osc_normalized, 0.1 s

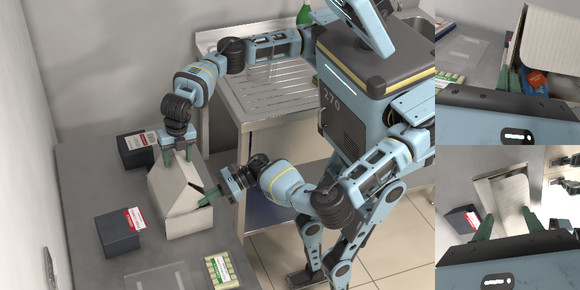R 612 -95 204, 4 1 -100, -100 1 -4, 62. L 579 31 131, 93 -3 -35, -4 -100 -2, 2. Base. Camera 952 1049 1329, -29 -69 -67, -92 38 0

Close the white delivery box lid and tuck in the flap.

[0.000, 0.000, 0.000, 0.000, 0.000, 0.000, -0.13, 0.000, 0.000, 0.000, 0.000, 0.000, 0.000, 1.00, 0.000, 0.000, 0.000]
